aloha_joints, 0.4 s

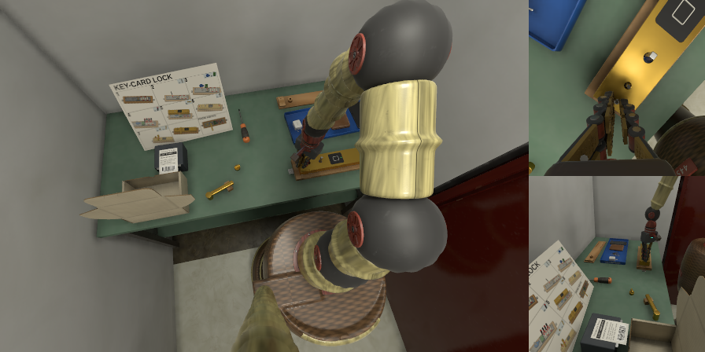R joints 7 6 45 111 0 18 43, 420 -48 74, 0 0 -100, -77 -63 0, 7. Torso joints 322. Base. Camera 34 182 939, 38 -7 -92, -17 -99 0
[0.126, 0.106, 0.786, 1.939, 0.007, 0.310, 0.751, 0.06, 0.322, 0.000, 0.000, 0.000]

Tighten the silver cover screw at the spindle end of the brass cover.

[0.121, 0.111, 0.783, 1.935, 0.008, 0.311, 1.430, 0.00, 0.322, 0.000, 0.000, 0.000]
